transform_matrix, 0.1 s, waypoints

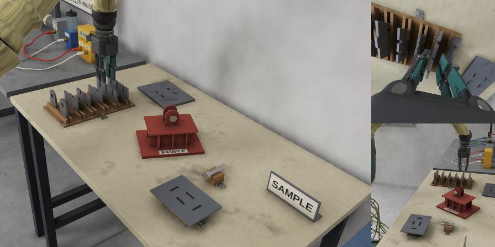R 783 -55 113, -1 0 -100, 92 -39 0, 26. Base. Camera -286 -851 708, 79 34 -51, 44 -90 8
matrix: 0.392 0.920 -0.005 0.783 0.920 -0.392 -0.003 -0.055 -0.005 -0.004 -1.000 0.113; gripper: 0.026
base: 0.000 0.000 0.000

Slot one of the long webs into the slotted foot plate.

matrix: 0.406 0.914 -0.003 0.783 0.914 -0.406 -0.005 -0.055 -0.006 -0.001 -1.000 0.080
base: 0.000 0.000 -0.001
